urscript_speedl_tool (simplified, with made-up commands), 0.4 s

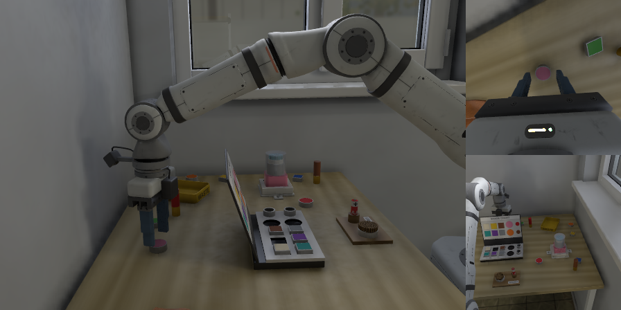R -156 340 714, 0 100 0, 26 0 97, 52. Base. Camera 377, -1 25 97, 100 2 0

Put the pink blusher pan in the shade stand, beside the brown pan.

speedl(in_tool([-0.001, -0.002, 0.030, 0.00, 0.00, 0.00]), a=5)
rq_move(183)
set_base([0.000, 0.000, 0.000])
